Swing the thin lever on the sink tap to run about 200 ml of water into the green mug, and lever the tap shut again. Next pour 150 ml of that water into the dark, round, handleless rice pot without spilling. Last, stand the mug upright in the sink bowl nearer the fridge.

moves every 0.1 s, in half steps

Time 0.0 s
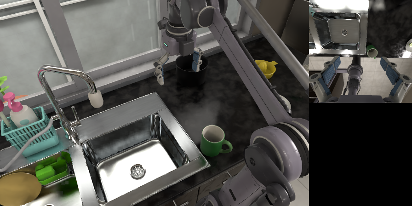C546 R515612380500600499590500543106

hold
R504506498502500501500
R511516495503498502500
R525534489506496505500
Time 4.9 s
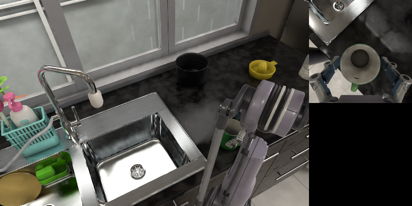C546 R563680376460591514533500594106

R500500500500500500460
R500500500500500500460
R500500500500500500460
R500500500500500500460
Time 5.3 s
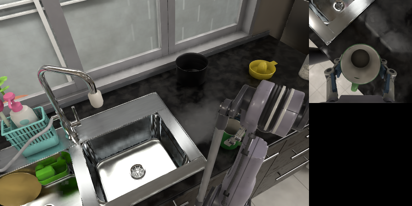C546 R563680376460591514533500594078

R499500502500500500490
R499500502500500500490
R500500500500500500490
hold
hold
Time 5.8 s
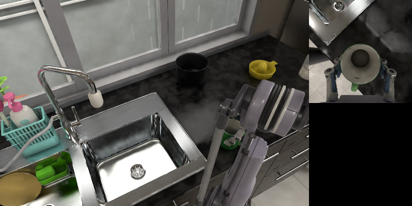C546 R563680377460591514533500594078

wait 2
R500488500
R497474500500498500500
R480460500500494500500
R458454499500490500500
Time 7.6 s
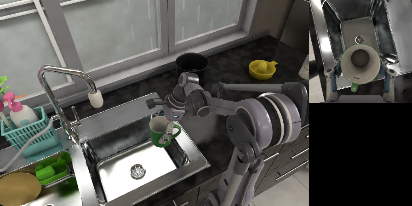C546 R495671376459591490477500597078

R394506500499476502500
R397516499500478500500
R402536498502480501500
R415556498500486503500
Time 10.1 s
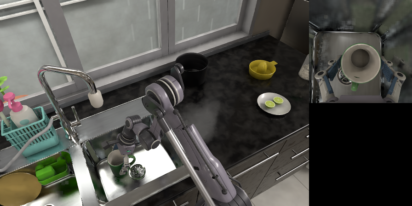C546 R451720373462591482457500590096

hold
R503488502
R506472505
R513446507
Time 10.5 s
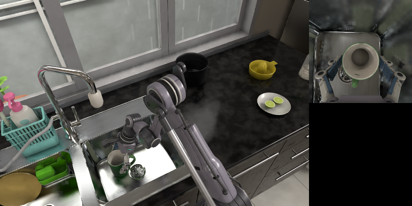C546 R452717374462591482457500590096

R519422509498500503500
R523408512495500511500
R527400514490500520500
R527398517487500525500
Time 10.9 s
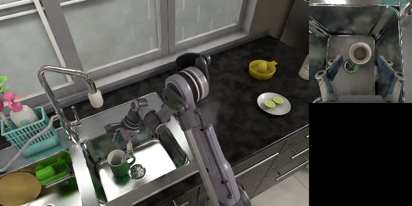C546 R456700376457588479457500590096

R525400520486500529495
R512406524485500534500
R498414530484500535490
R480430538483500534500
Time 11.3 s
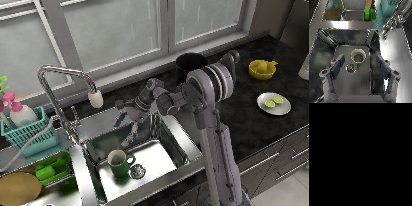C546 R459677381437571470457500590082

R463444545483500534488
R448458548483500534500
R439468550483500534486
R435472552484500535500
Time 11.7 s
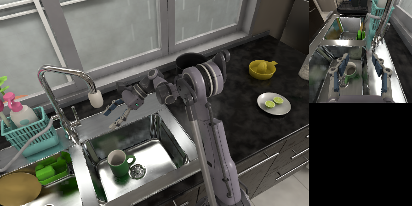C546 R449667391422549462456500590060

R435472552484500535488
R438474549484502533500
R444478543484502528496
R459484532490500520500
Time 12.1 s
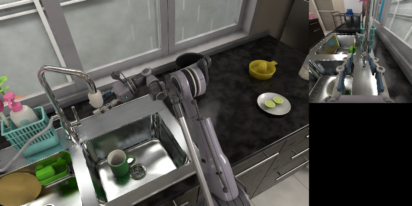C546 R436661402413524458456500590044

R476490520495500514500
R489496509
R498498503499502502500
hold
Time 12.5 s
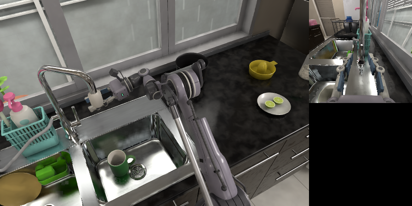C546 R432660405411517457456500590044

hold
hold
R489504495
R475506490
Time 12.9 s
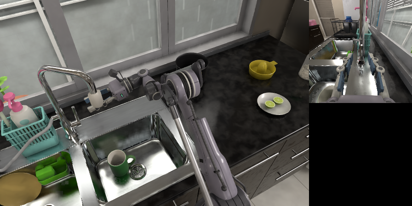C546 R431660404411517458457500590044

R462506485
R454508481
R450508481
R452508480
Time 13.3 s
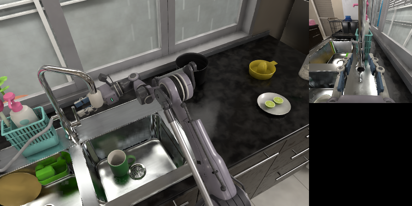C546 R421662400411517457457500590044

R460508483
R471506489
R485502494
hold
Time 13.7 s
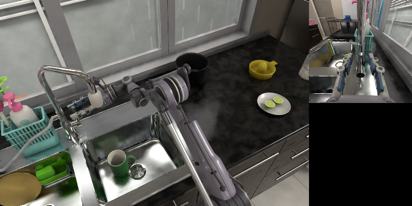C546 R415663398411517457457500590044

hold
R500500500500500500460
R500500500500500500460
R500500500500500500460
hold
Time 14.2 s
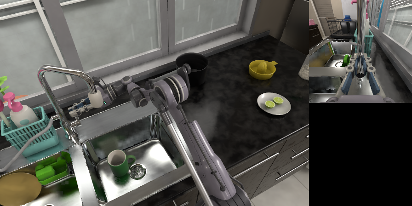C546 R415663398411517458457500590011

hold
hold
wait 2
R504500495508500503500
R507500490516500509500
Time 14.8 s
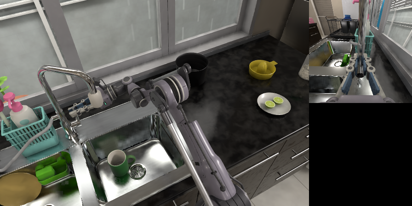C546 R416663398411517458457495590011

R508502486523500512500
R510502483529500514500
R511504481533500516500
R511506481533498516500
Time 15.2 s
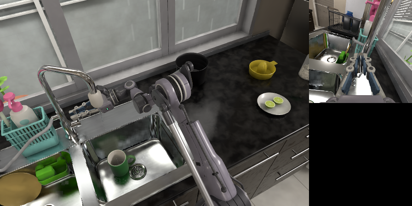C546 R417664394409516462459470586011

R510508483532498514500
R510508483529500514500
R509508487526500512500
R506506492519500509500
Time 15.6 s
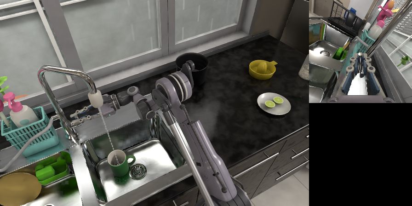C546 R419665390407514466463449578011

hold
R503500500503500500500
hold
hold
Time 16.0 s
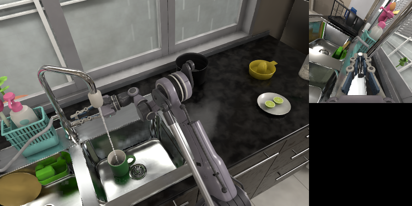C546 R419666390407514466464447577011

hold
hold
hold
hold
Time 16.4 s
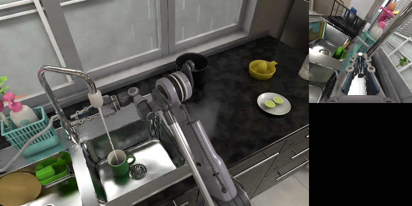C546 R419666390407514466464447577011

hold
hold
hold
hold
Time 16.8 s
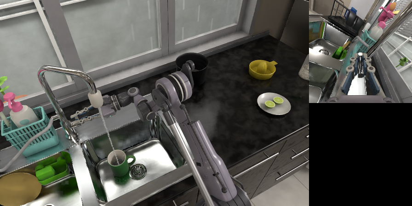C546 R419666390407514466464447577011

hold
hold
hold
hold
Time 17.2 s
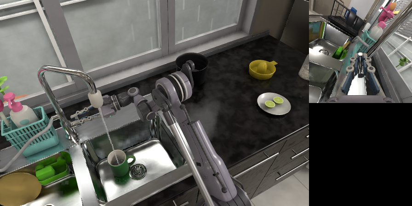C546 R419666390407514466464447577011

hold
hold
hold
hold
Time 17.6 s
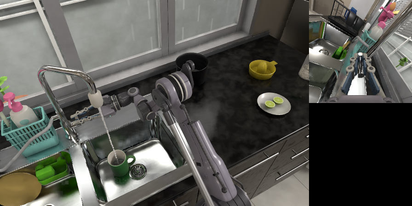C546 R419666390407514466464447577011

hold
hold
hold
hold
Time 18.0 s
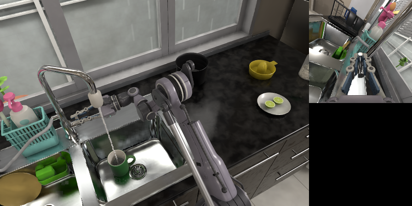C546 R419666390407514466464447577011

hold
hold
hold
hold
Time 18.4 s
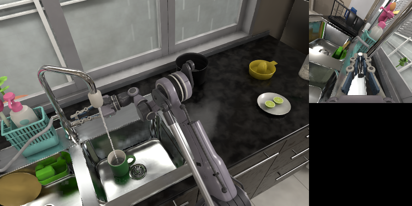C546 R419666390407514466464447577011

hold
hold
hold
hold
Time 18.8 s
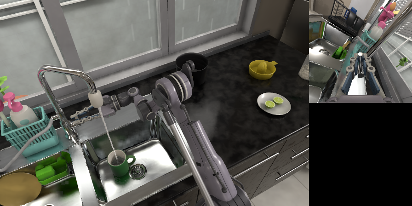C546 R419666390407514466464447577011

hold
hold
hold
hold
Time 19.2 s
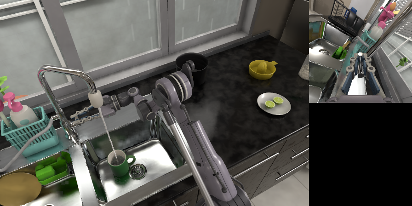C546 R419666390407514466464447577011

hold
hold
hold
hold
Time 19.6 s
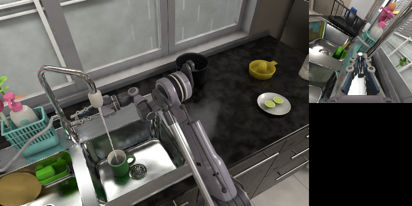C546 R419666390407514466464447577011

hold
hold
hold
hold
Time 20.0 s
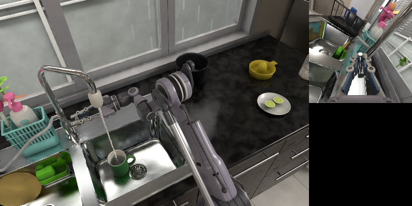C546 R419666390407514466464447577011

hold
hold
hold
R502500501498500499500
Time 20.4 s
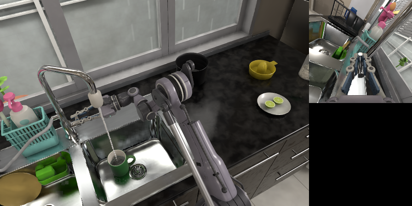C546 R419666390407514466464447577011

R498496506490500493500
R496494512480500490500
R494492515472500487500
R493492517469500485500
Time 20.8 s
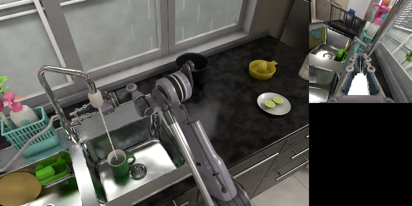C546 R418664393408516463460463584011

R491494519467500484500
R491494519467500484500
R491496519467500484500
R491498519469500485500
